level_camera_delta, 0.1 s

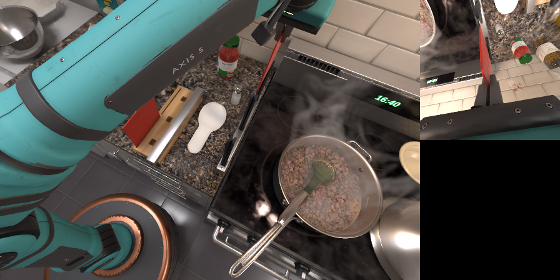R 167 259 374, 22 88 43, -89 0 46, 3. Camera 1512, 5 90 43, 100 -5 0

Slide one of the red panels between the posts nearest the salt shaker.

R500508500500500500497
